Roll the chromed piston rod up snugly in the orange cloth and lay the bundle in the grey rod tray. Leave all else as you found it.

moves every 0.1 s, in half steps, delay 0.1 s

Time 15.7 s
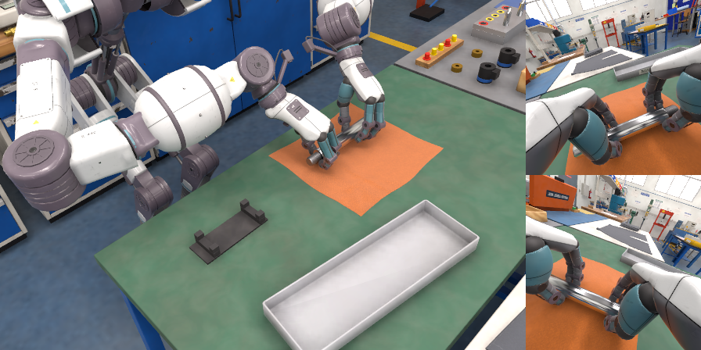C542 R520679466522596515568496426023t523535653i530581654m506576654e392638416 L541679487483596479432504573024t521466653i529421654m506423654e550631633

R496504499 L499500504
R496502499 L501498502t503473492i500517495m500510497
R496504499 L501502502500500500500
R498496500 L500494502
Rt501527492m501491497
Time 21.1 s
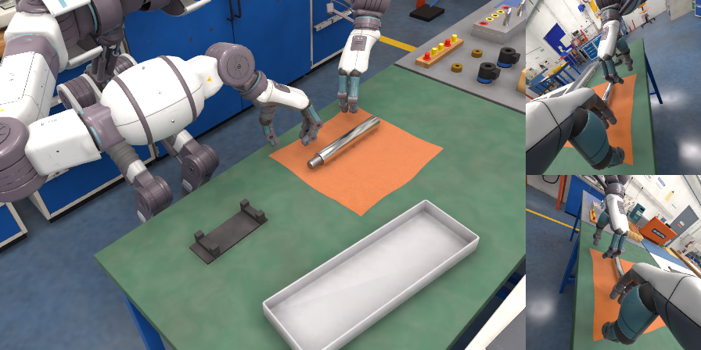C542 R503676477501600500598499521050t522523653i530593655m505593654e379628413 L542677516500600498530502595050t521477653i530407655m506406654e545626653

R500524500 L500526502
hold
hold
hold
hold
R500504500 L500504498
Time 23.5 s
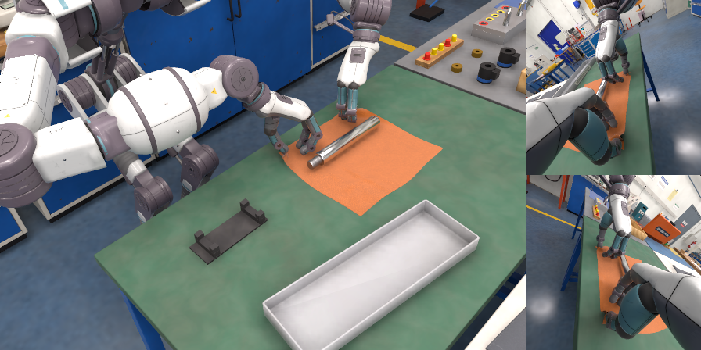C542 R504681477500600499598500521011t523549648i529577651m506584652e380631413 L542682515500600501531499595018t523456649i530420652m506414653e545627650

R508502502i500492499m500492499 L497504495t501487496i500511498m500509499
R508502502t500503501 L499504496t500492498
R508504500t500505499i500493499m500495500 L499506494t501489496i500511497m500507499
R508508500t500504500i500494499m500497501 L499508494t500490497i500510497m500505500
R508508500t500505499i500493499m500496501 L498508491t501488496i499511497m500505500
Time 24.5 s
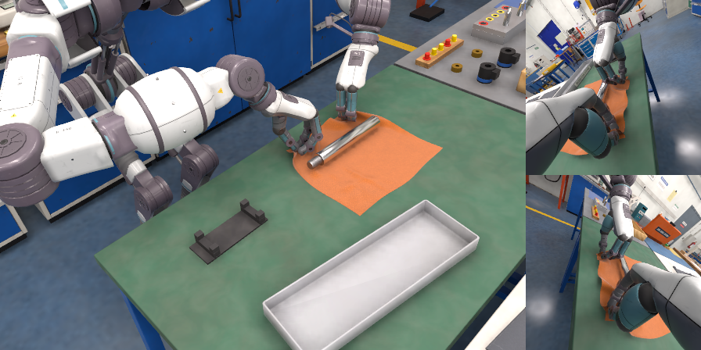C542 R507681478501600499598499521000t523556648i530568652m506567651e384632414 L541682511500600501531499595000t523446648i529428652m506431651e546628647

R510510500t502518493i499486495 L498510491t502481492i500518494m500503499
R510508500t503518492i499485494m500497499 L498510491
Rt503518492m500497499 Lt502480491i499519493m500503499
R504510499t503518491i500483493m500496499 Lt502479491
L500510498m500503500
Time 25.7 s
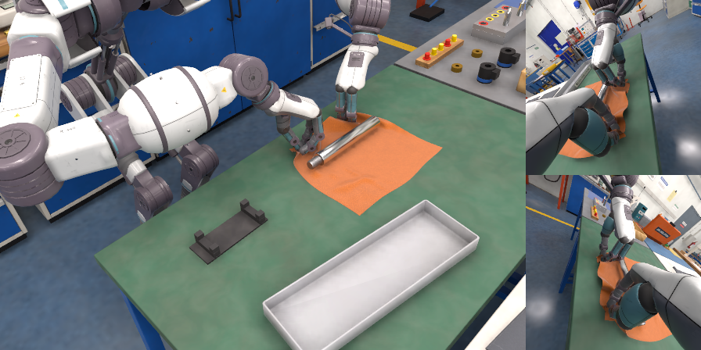C542 R509680478501600499598499521000t522558649i532569653m506564652e386631414 L540681510500600501531499595000t522446649i529429654m506434651e547628645

R518462478 L519460480m501504499
R519456472 L527456476t503477490
R521460466t499489504i498502501m500504503 L533462475i500521491
R516476475t499493504i498499501m500501503 L525476481i500522491m500504498
Ri498497501 Lt503476489m500505498
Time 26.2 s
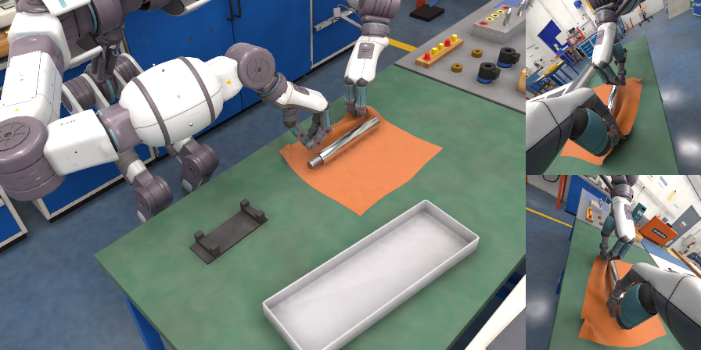C542 R514671472501600499598499521000t522555650i531570654m506564653e388627414 L547672504500600501531499595000t522446650i530429654m506434652e549626639

Ri500495500m500499501
Rt501505498i500494498m500498499 L500500500
Rt502519493i499487494m500494497 Lt503475489
Rt504530487i499480491m501490495
Rt503522491i499485494m501493497
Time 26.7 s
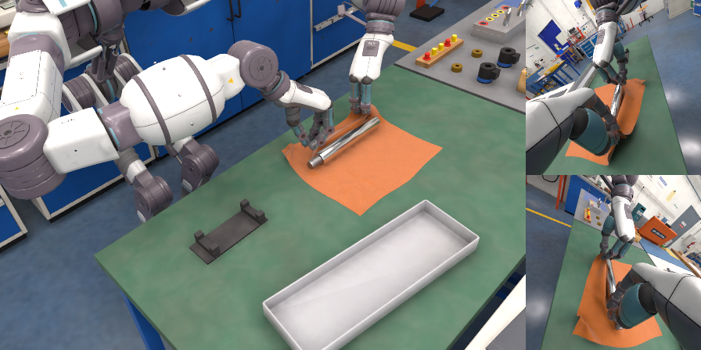C542 R514671471501600499598499521000t521553652i530566654m506562653e388627414 L547672504500600501531499595000t522446650i530429655m506434652e549626639

R500500500t502513495i499491496m500497498 L500500500i499523490m500506497
Rt500504498i497496498m499500500 Lt503475488
Rt500497500i499500500m499502501
Li496523490
Rt500498500i499500500
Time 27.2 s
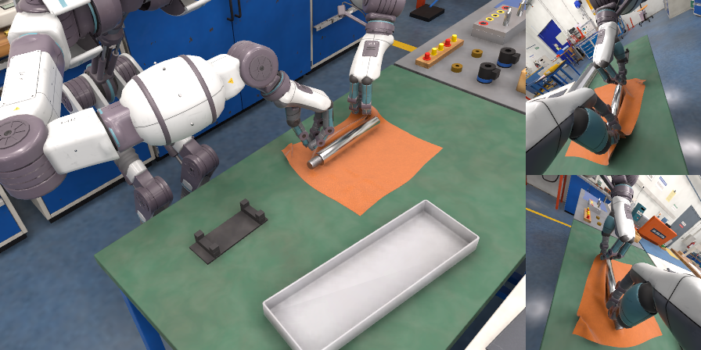C542 R514671471501600499598499521000t521553652i531567655m505562654e388627414 L547672504500600501531499595000t523445650i534429655m505435652e549626639

Ri500499500
hold
Rt500501500
Rm501500500
Ri500499499
hold
R500490500t501497500i500503500m500504500 L495496505
R500478502t500485501i500515501m499514501 L487490509
R490474514t501475501i500520501m499530503 L482496516
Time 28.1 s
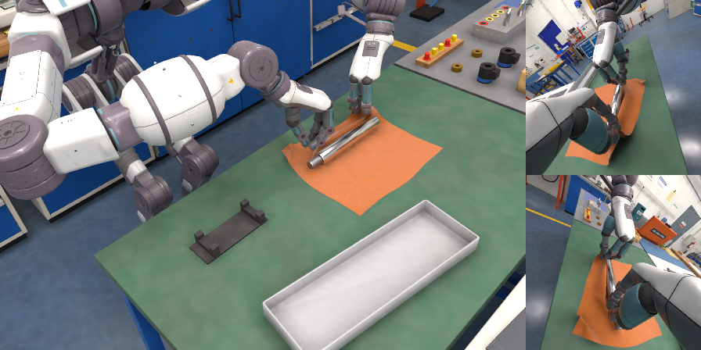C542 R514670471501600499598499521000t521550652i531568654m506565654e388626414 L547671504500600501531499595000t523445650i534429655m505435652e549626640

R476482529t500475501i499522500m500521500 L477508519
R472492536m500515499 L476526521
R476500531t500493500i499508499m500505498 L480536516
R485504519 L485538513
R492504508i500501500m500502500 L489530512
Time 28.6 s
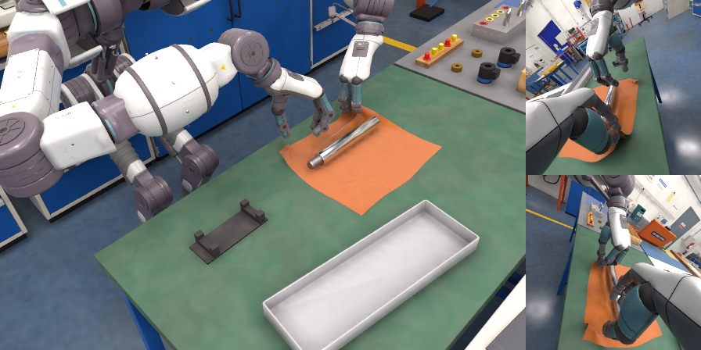C542 R509667478501600499598499521048t521523653i530593654m506592654e386626414 L541676508500600501531499595000t523445650i534429655m505435652e547628644

L492516508
R500500500
hold
L500500500
hold
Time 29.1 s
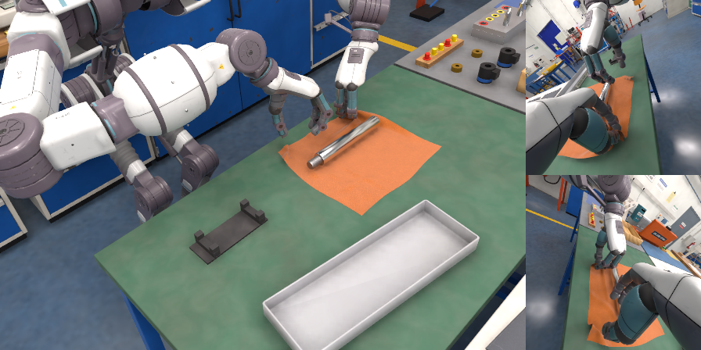C542 R509667478501600499598499521050t521523653i530593655m506593655e387626414 L540679510500600501531499595000t523445650i534430655m505435652e547629646

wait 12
R491510502
R487522503502498500500e483506496
R487538503e484514498
R494546501e488520499
R498548501
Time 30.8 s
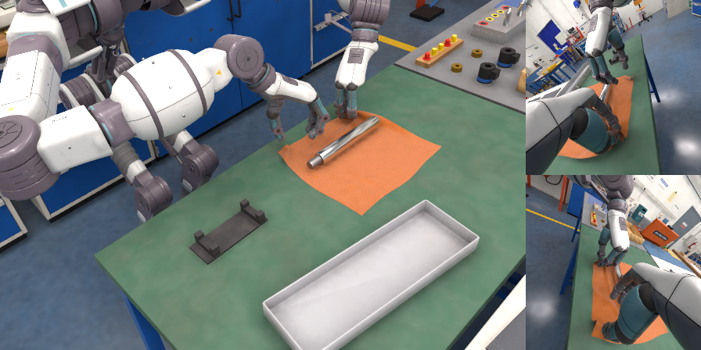C542 R507672479501600500598499521050t521523653i530593655m506593655e384629413 L540679510500600501531499595000t523445650i534430655m505436652e547629646

R500538502
R501520502
hold
R500500500 Lm501505498
hold
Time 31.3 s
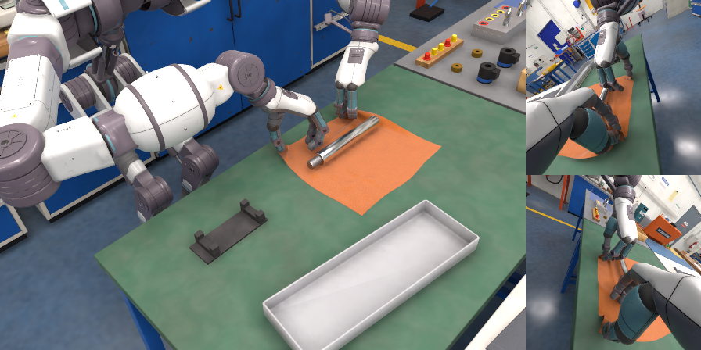C542 R507679479501600500598499521050t521523653i530593655m506593655e384631414 L540679510500600501531499595000t523445650i534430655m506436652e547629646

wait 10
R500504500
R500510500
R500512500
R500510500
R500508500
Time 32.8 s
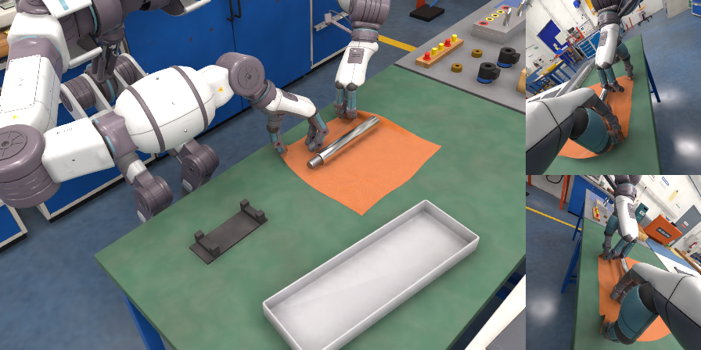C542 R507680479501600500598499521050t521523653i530593655m506593655e384632414 L540679510500600501531499595000t523445650i534430655m506436652e547629646

R500510500
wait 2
Rt501500500
hold
R500508500
Rt501502500i500499500m500498500
R502508500t501504500i500497500
R504508501t501514498i500491499m500495499
R506508501t502526495i500484497m500492498
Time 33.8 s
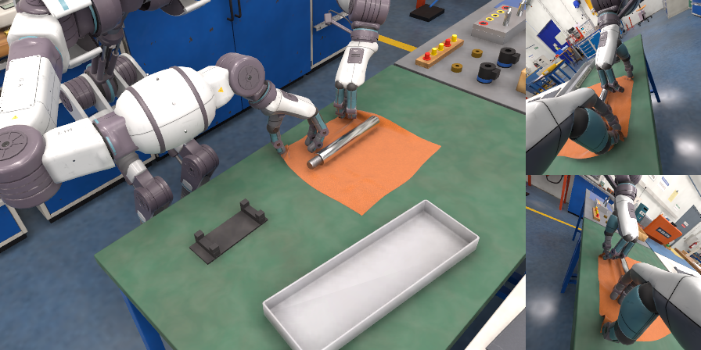C542 R507680479501600500598499521049t521523653i530592655m506592654e384632414 L540679510500600501531499595000t523445651i534430655m506436652e547629646

R508508500t503533491i500478495m501489497
R508506500t503526492i500481495m501489497
R506504501t502516494i500487496m500490498
R506504501t500506499i500493499
R506504501m500495500
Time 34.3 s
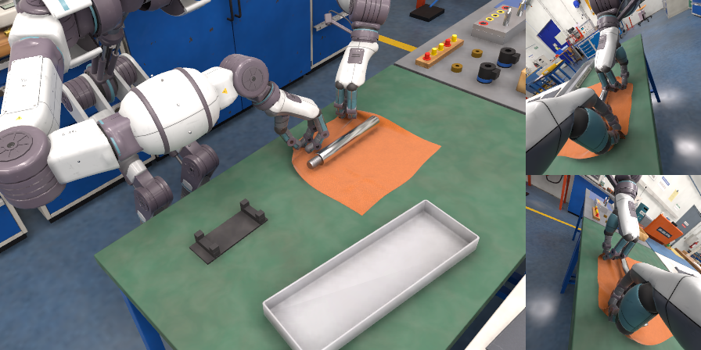C542 R509681480500600500598500521000t524556645i530571650m506576651e386633414 L540679510500600501531499595000t523445651i534430655m506436652e547629646

R508506500t500504500m500497501
R508508500i500494499m500497501
R508508502t500505499m500497500
R508508502t501507498i500493499m500497500
R508508502t501510497i499493498m500496500
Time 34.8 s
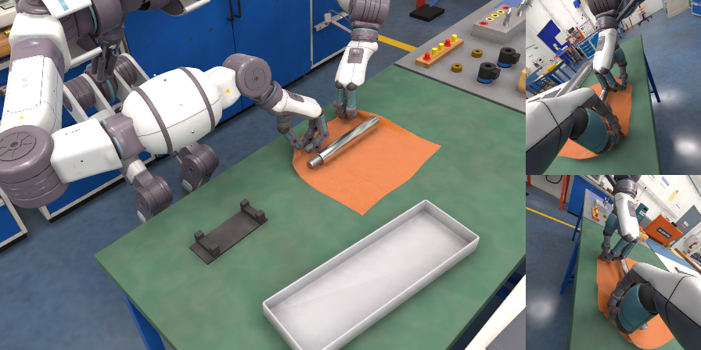C542 R510681480501600500598499521000t523554648i530568651m506571651e387633415 L540679510500600501531499595000t523445651i534430655m506436652e547629646

R508508502t501514495i499490497m500496499
R508508502t502518493i499488495m500495498
R508508500t502518493i500486495m500496499
R510508500t503518492m500496499
Rt503519492i500485494
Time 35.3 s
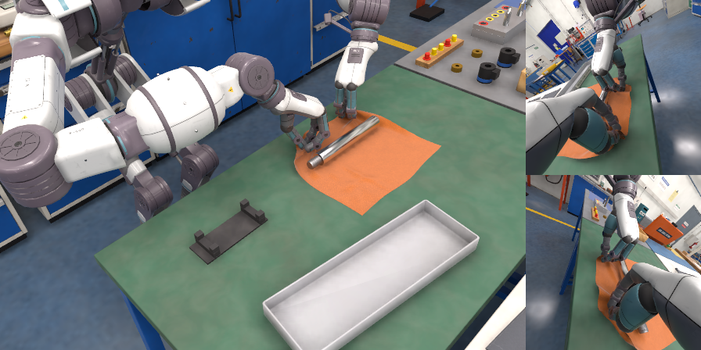C542 R512681480501600500598499522000t522556649i530567652m506566651e389633415 L540679510500600501531499595000t523445651i534430655m506436652e547629646

R506508501i499484494m500497499
hold
Rt503520491m501497499
Ri498483493m501497499
Rt503521491
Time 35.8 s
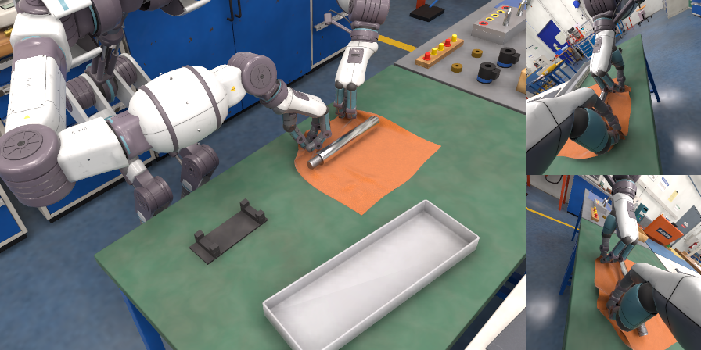C542 R513681480501600500598499522000t522556649i531567653m506564650e390633415 L540679510500600501531499595000t523445651i534430655m506436652e547629646

Rm500497499
Ri499482492
Rt503522490m500496499
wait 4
Ri499481492
hold
hold
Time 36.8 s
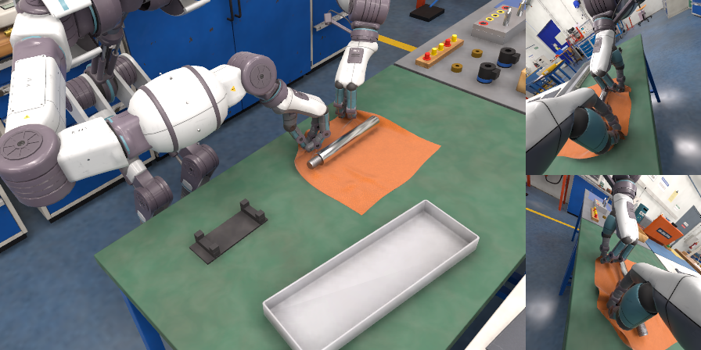C542 R513681480501600500598499522000t522556650i531567653m506562651e390633415 L540679510500600501531499595000t523445651i534430655m506436652e547629646

Rt503523490
Rm500496498
hold
Rt503523489
Ri497481491
hold
Ri499480491m500496498
hold
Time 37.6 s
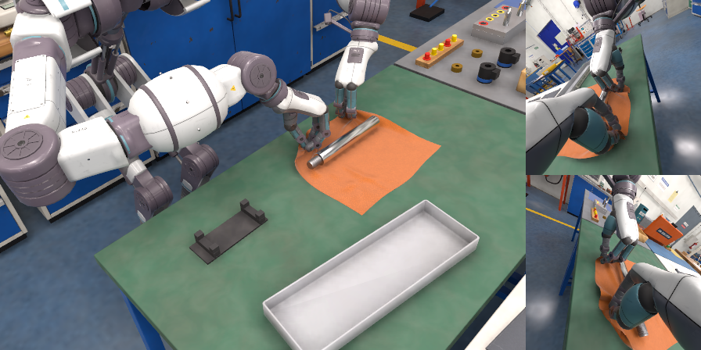C542 R513680481501600500598499522000t520556650i525568653m506562651e390633415 L540679510500600501531499595000t523445651i534430655m506436652e547629646

hold
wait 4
R500500500500500500500
R500498498
R502496499
R502490499500500502500t505523489
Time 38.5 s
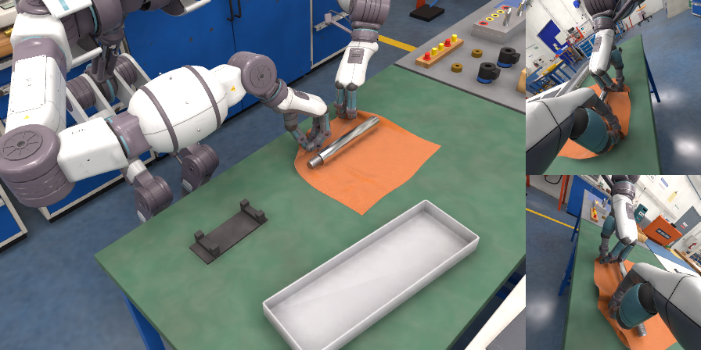C542 R513680480501600500598499521000t520556650i527568654m506562651e390633415 L540679510500600501531499595000t523445651i534430655m506436652e547629646

R502484499
R500486498
hold
R500500500
hold
hold
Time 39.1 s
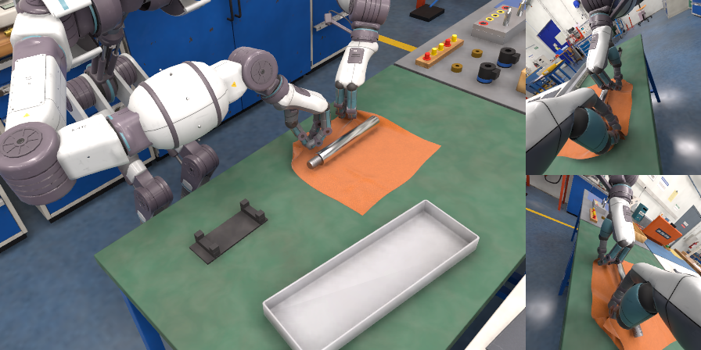C542 R513678480501600500598499521000t520556650i527568654m506562651e390632415 L540679510500600501531499595000t523445651i534430655m506436652e547629646

hold
R497492497t505522489i502479491
R494486492500500498500t503511495i502487495m500501500
R494488492501500496500t501493500i501501499m500509502
R495496495501500494500t499483503i500509501m499512503
R499500498502500492500t499484503m500511503
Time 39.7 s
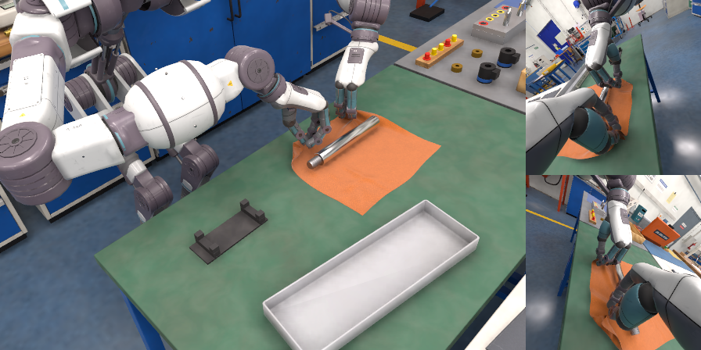C542 R512676479503600501598497521000t521550650i530570654m505570653e388632414 L540679510500600501531499595000t523445651i534430655m506436652e547629646

R499502498502500492500
R497504497502500492500
R497504497501500494500
R497502497501500494500t501500500i499500500
R498502500501500494500
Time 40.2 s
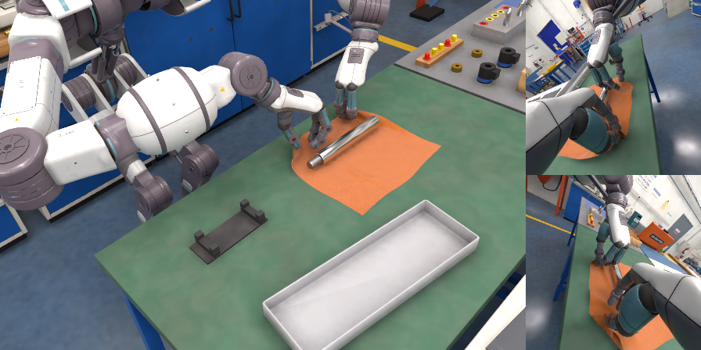C542 R512676478509600502597491521016t521539653i531576655m506575654e384634414 L540679510500600501531499595000t523445651i534430655m506436652e547629646

R498502500
R500502500500500498500t500501500i500499499
R500500500
Ri500499500
hold
R500504500
R500512500
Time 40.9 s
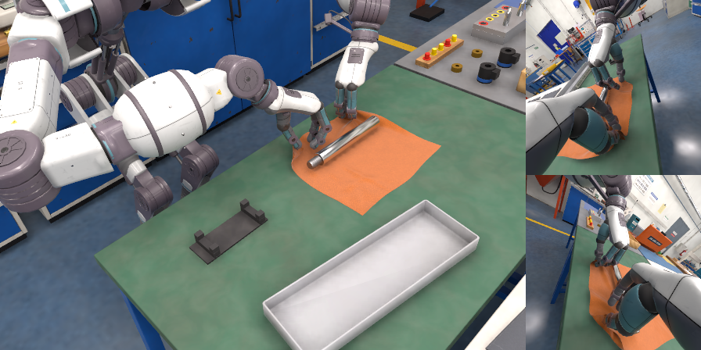C542 R512677478511599502597489521014t521540653i530575655m506575654e382635414 L540679510500600501531499595000t523445651i534430655m506436652e547629646

R500516500
R500514500
R502510500
hold
R498504500t500498501i500502500m500502500
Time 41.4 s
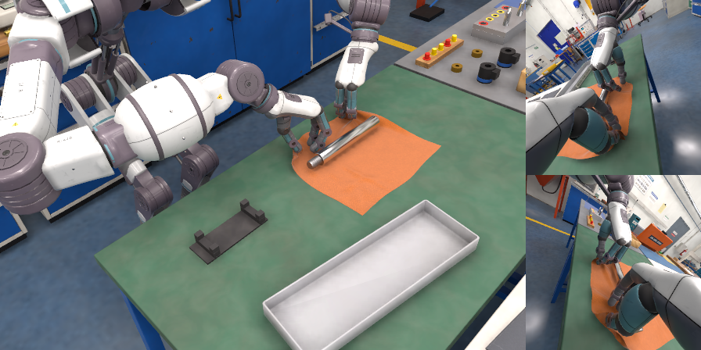C542 R512680478511599502597489521014t521541653i530575655m506575654e382637414 L540679510500600501531499595000t523445651i534430655m506436652e547629646

R494506499
R492504498t500495501i500504500m500504500
R490504498t500493501
R490504498500500502500t500492501
R490506498t501491500i500503500m500503500
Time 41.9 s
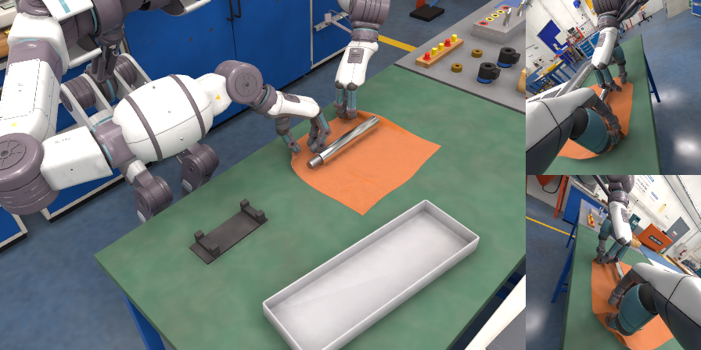C542 R511680478511599502597489521019t521539653i530579655m506579654e381637414 L540679510500600501531499595000t523445651i534430655m506436652e547629646

R490506498i500502500m500502500
R488504497t501490501i500504500m500504500
R488504497t501490501i500502500m500502500
R490504500500500502500t500489501i500504500m500504500
R490506500t500490501
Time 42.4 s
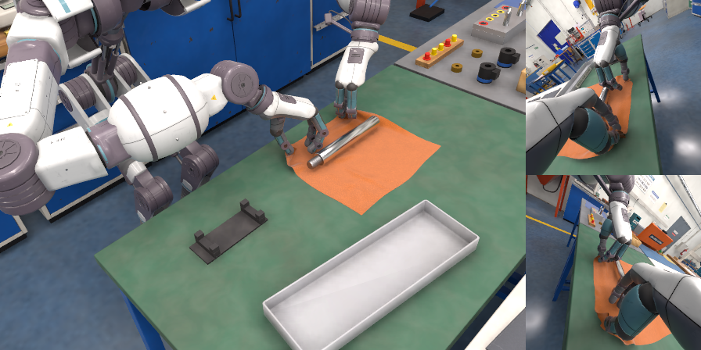C542 R508680477510599502597490521030t522532653i530583655m506583654e379636414 L540679510500600501531499595000t523445651i534430655m506436652e547629646

R490506500t500490501i500504500m500504500
R488504497t500491501i500503500m500503500
R488506497t500490501i500504500m500504500
R490506498i500503500
R490506498501500502500t500492500i500504500m500503500
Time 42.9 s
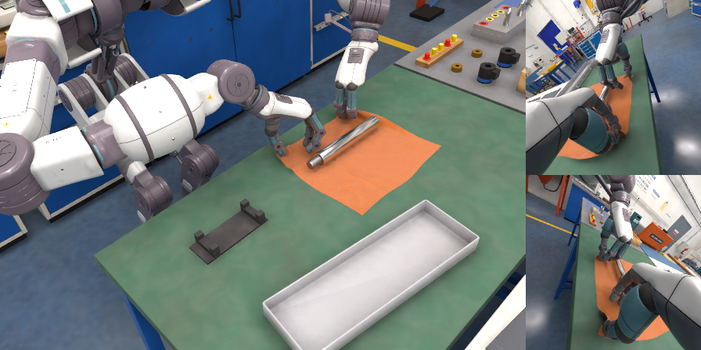C542 R506679477509600502597491521043t522524653i530588655m505589654e377636413 L540679510500600501531499595000t523445651i534430655m506436652e547629646

R490506498t500492500i500503500m500503500
R488506497t500492500i500503500m500504500
hold
R494504499t500496500
Rt501498500
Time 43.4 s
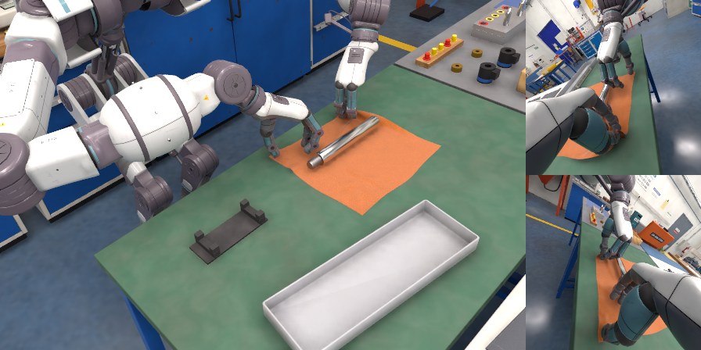C542 R504679476508600502597492521054t521518653i530592655m505593654e376636413 L540679510500600501531499595000t523445651i534430655m506436652e547629646

Rt501499500
Rt500501500
hold
Rt500502501
Rt500503501
Rt500504500
R500506500t500504500
R502510500497500503500t500504500
R504512501495500513500t500504500
R506512501495500513500
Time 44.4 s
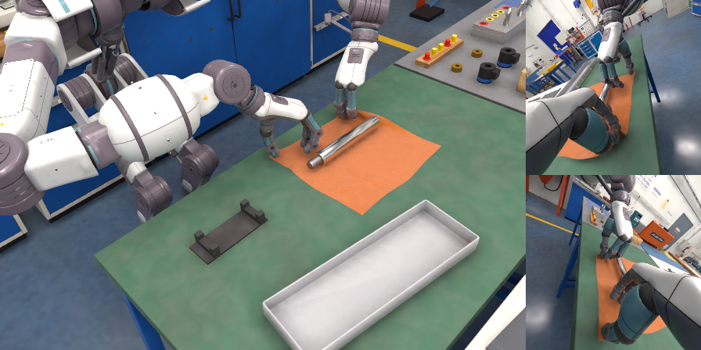C542 R503680476507600502598493521051t522521654i530593655m505594655e376636413 L540679510500600501531499595000t523445651i534429655m506436652e547629646

R504508501498500508500
Rt501503499
R498506500i500501500
hold
R500506500t500499500
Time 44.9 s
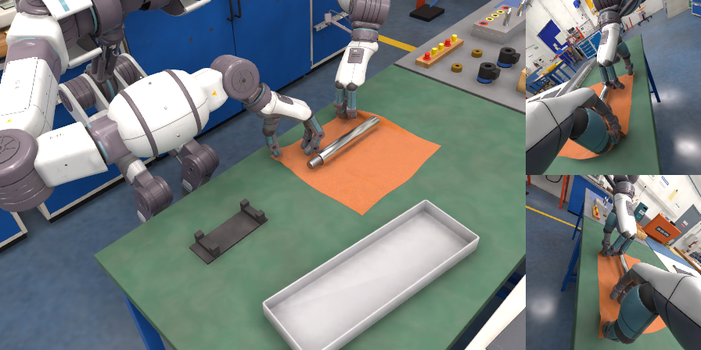C542 R504680476501600500598500521048t522524653i530593655m505594655e380634413 L540679510500600501531499595000t523445651i534429655m506436652e547629646

hold
Rt499498501
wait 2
Rt499497500
R500508500i500501500
Rt500501500i500499500m500498500
R502508500t500503500m500499500
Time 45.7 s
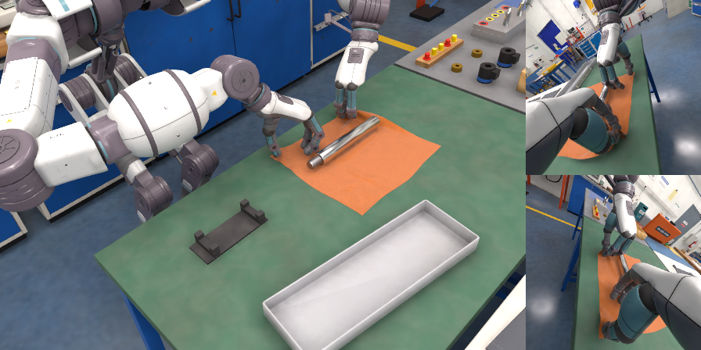C542 R504680476500600500598500521049t521523653i530593654m505593655e380634413 L540679510500600501531499595000t523445651i534429655m506436652e547629646

R504508501t501512498i500493499m500496499
R508508500t502524495i500485497m501493498
R508508500t503534491i500478495m501489497
R506508501t502527492i499481496m501489498
R505506503t501517494i499486496m500491498
